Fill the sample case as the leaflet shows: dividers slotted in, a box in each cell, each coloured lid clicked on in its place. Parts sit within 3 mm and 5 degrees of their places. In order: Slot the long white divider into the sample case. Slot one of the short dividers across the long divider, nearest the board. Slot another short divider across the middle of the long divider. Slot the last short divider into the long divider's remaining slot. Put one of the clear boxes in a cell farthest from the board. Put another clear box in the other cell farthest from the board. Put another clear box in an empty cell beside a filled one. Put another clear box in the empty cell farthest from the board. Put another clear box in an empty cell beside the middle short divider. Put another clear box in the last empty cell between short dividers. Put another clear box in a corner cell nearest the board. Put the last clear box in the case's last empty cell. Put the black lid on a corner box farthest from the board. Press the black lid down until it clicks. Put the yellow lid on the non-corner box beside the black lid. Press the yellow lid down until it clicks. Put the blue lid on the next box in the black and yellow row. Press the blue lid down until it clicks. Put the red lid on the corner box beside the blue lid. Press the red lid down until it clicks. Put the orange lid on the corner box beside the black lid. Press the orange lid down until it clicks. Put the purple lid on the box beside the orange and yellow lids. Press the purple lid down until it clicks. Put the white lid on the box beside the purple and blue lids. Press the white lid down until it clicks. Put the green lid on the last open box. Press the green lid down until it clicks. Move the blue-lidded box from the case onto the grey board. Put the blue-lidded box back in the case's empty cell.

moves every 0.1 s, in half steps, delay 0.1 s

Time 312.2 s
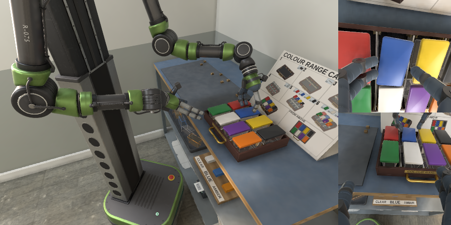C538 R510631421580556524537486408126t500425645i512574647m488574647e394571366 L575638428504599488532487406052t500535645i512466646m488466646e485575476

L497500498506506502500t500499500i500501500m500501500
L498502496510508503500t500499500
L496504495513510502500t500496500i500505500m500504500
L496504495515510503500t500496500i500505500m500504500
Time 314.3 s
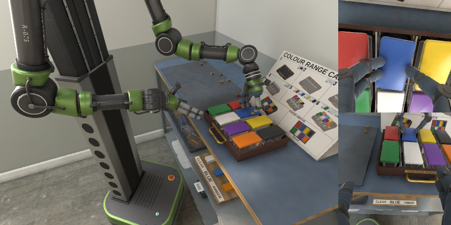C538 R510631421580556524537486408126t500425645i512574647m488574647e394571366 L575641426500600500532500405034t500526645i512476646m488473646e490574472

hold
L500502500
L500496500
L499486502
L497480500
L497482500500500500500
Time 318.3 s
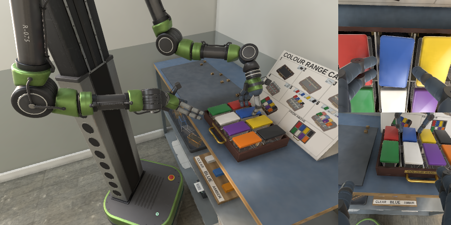C538 R510631421580556524537486408126t500425645i512574647m488574647e394571366 L575641426500600500525500403057t500538646i512464646m488463647e490574473

L499518502
L499514502
hold
hold
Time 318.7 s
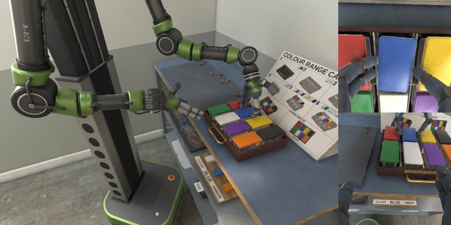C538 R510631421580556524537486408126t500425645i512574647m488574647e394571366 L575643427500600500525500403057t500538646i512464646m488464647e490574472

hold
Lt500497500i500503500m500503500
hold
Lt500496500
Lt500496500i500503500m500503500
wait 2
Lt500497499
L499498502500496500500
L499498502500492500500
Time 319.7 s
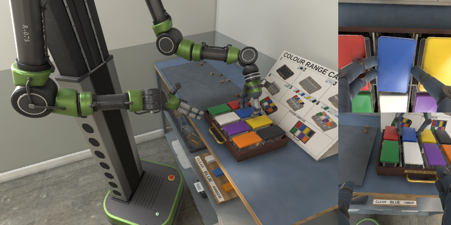C538 R510631421580556524537486408126t500425645i512574647m488574647e394571366 L575644427500600500525500403053t500535646i512465647m488465647e490574472

L502498501500490500500
L502498501500488500500
hold
hold
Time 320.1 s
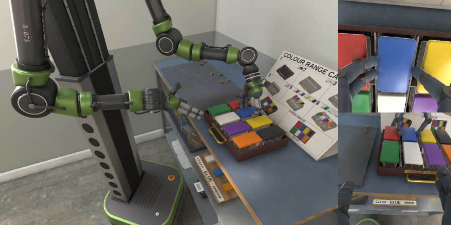C538 R510631421580556524537486408126t500425645i512574647m488574647e394571366 L575644427500600500530500405053t500535645i512465647m488465647e490574473

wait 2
Lt500498500i500502500m500502500
Lt500501500i500501500m500501500
Lt500502500i500498500m500498500
hold
L497496500
L497488500
L497472500
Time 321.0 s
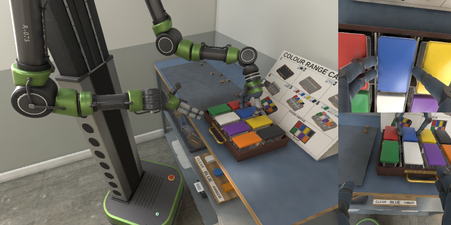C538 R510631421580556524537486408126t500425645i512574647m488574647e394571366 L575643427500600500532500405056t500537645i512464647m488464647e490574473

L499450502
L499448502
L499462502
hold
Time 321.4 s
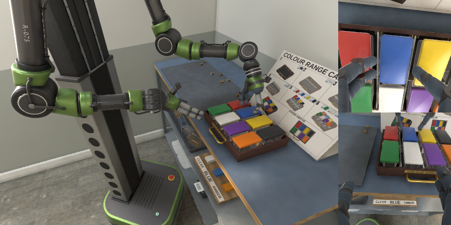C538 R510631421580556524537486408126t500425645i512574647m488574647e394571366 L575637427500600500532500405057t500537645i512464647m488464647e489574473

hold
hold
hold
L503502482503500500500t500492500i500508500m500509500
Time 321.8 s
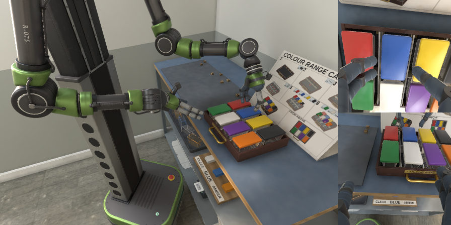C538 R510631421580556524537486408126t500425645i512574647m488574647e394571366 L575635427500600500532500405057t500537645i512464647m488464647e489574473

L509506464506500502500t500488500i500512500m500512500
L514508451508500503500t500488500i500512500m500512500
L515508445509500501500t500499500i500501500m500501500
L515508445509500501500t500499500i500501500m500501500
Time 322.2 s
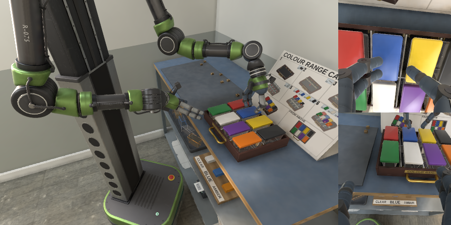C538 R510631421580556524537486408126t500425645i512574647m488574647e394571366 L577636421499600503532503405035t500526645i512474647m488474647e492573470

L515506445509500501500t500499500i500501500m500502500
L515506445506500502500
L513508448506500502500
L510514463504500501500t500498500i500503500m500502500
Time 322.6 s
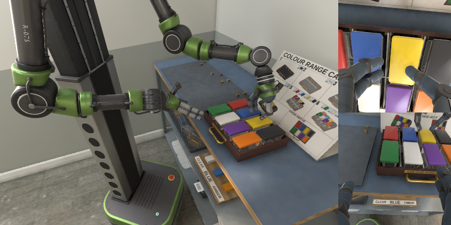C538 R510631421580556524537486408126t500425645i512574647m488574647e394571366 L580638412497600508531508405034t500525645i512475647m488476647e499569464

L504520481t500499500i500501500
L501520496t500500501
L497516500t500499500i500501500
L499508502
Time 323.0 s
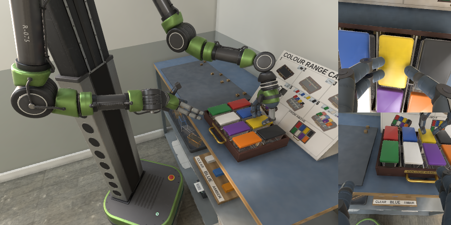C538 R510631421580556524537486408126t500425645i512574647m488574647e394571366 L581641408497599510531510406031t500525646i512476647m488477647e503567460

Lt500499500
L496504505
L496504509
hold
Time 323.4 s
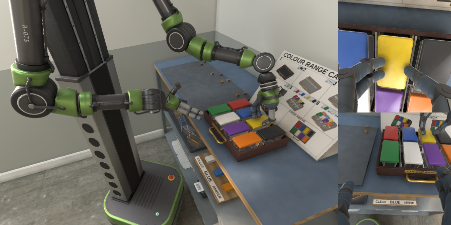C538 R510631421580556524537486408126t500425645i512574647m488574647e394571366 L581641408497600509531510406030t500524645i512477647m488477647e503566460

hold
L495500506
L496496505
L496484505t500501500
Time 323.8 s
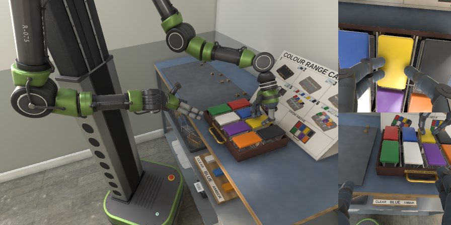C538 R510631421580556524537486408126t500425645i512574647m488574647e394571366 L581641409497600509531509406030t500524646i512477647m488477647e503567461

L498474503
L499474502t500501500
Lt500499500
Lt500499500
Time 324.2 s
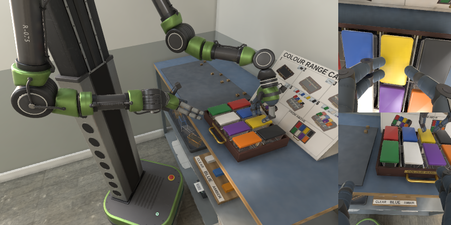C538 R510631421580556524537486408126t500425645i512574647m488574647e394571366 L581638409497600509531510406031t500525646i512477647m488477647e502567461

hold
hold
L487500535497500500500
L476500571494500498500
L467502597492500497500
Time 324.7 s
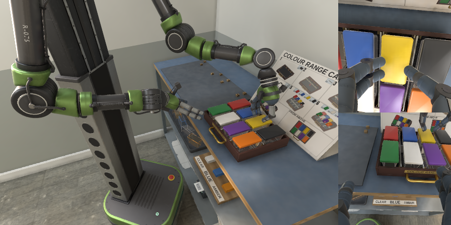C538 R510631421580556524537486408126t500425645i512574647m488574647e394571366 L581638410497600509531510406030t500524646i512477647m488477647e501568462

L464500605492500497500
L463502606492500497500
L466502606492500497500
L466504606494500498500
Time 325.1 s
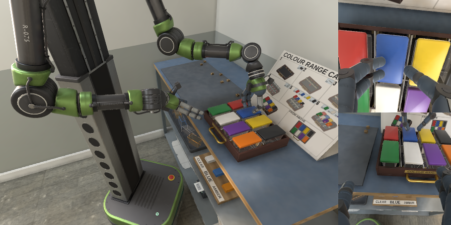C538 R510631421580556524537486408126t500425645i512574647m488574647e394571366 L575638427499600504532505405030t500524646i512477647m488477647e490574472

L469504598493500500500
L477510570496500499500
L486518537
L493520513
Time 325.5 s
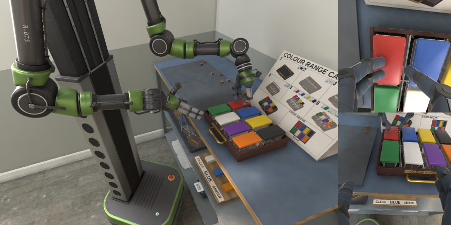C538 R510631421580556524537486408126t500425645i512574647m488574647e394571366 L570639443500600500532500405030t500524646i512477647m488477647e480576478

L498518503
hold
hold
L498506499
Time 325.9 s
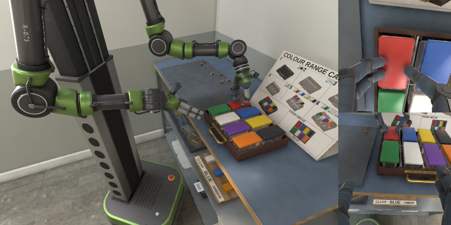C538 R510631421580556524537486408126t500425645i512574647m488574647e394571366 L569642444500600500532500405030t500524646i512477647m488477647e480576478

L499506494
Lt500501500
hold
L500504497
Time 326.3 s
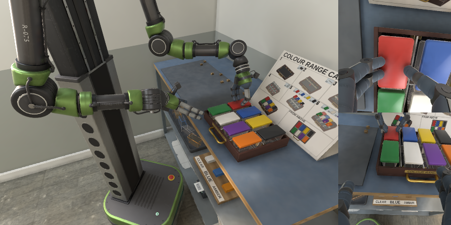C538 R510631421580556524537486408126t500425645i512574647m488574647e394571366 L569642444500600500532500405030t500523645i512476647m488476647e480576478

L500500497
L498488499
L498476499m500502500
L498476499m500501500
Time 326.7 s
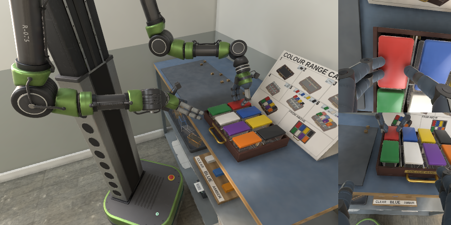C538 R510631421580556524537486408126t500425645i512574647m488574647e394571366 L570641443500600501531501405031t500524645i512477647m488477647e480576478

L497484500
hold
Lm500499500
hold
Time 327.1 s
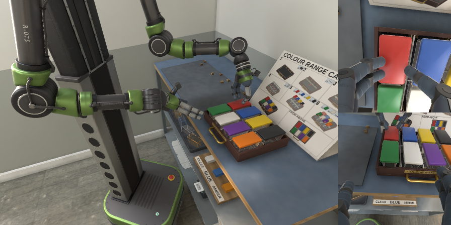C538 R510631421580556524537486408126t500425645i512574647m488574647e394571366 L570638443500600500532500405030t500524645i512477647m488478647e480576478

hold
L492484487502500494500t500508500i500492500m500492500
L482468470503500485500t500516500i500483500m500483500
L469444448508500476500t500524500i500476500m500476500
L459428431509500467500t500527500i500472500m500473500
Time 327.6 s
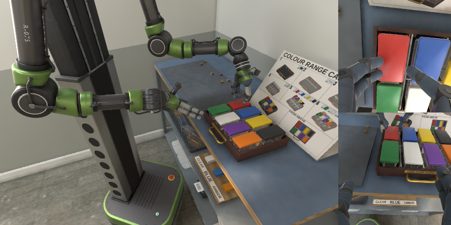C538 R510631421580556524537486408126t500425645i512574647m488574647e394571366 L569636441503600501532500405043t500531646i512471647m488471647e478577478

L453416419511500461500t500528500i500471500m500472500
L450412412513500458500t500527499i500471499m500472499
L450412412513500458500t500520499i500481499m500483499
L453414414512500459500i500489499m500488499
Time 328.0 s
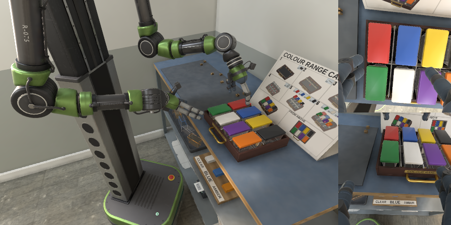C538 R510631421580556524537486408126t500425645i512574647m488574647e394571366 L562624429523597508532500405109t500563646i512437648m488438648e467578480

L462428430509500467500
L469444448506500475500
L481466469503500485500
hold
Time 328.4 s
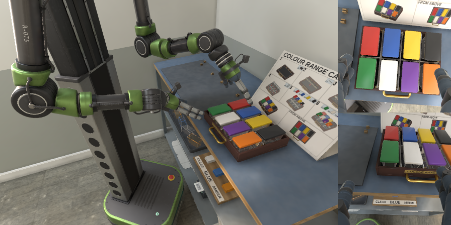C538 R510631421580556524537486408126t500425645i512574647m488574647e394571366 L556611416543589515532500405126t500575645i512426646m488426646e464578482

hold
hold
hold
hold
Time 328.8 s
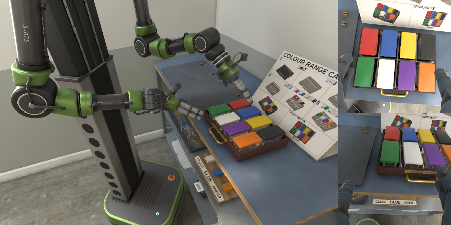C538 R510631421580556524537486408126t500425645i512574647m488574647e394571366 L555609414545588515532500405126t500575645i512426647m488426647e464578482

hold
hold
hold
hold
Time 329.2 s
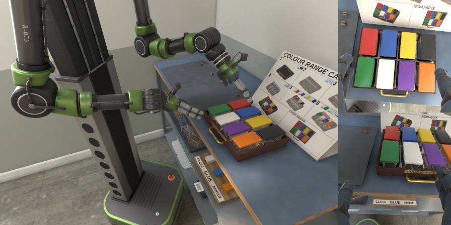C538 R510631421580556524537486408126t500425645i512574647m488574647e394571366 L555609414545588515532500405126t500575645i512426647m488426647e464578482

hold
hold
hold
hold
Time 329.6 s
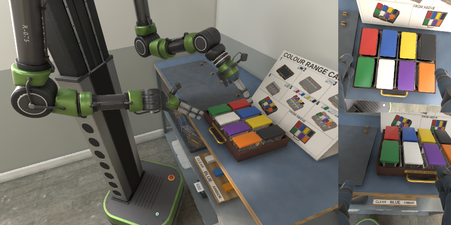C538 R510631421580556524537486408126t500425645i512574647m488574647e394571366 L555609414545588515532500405126t500575645i512426647m488426647e464578482

done
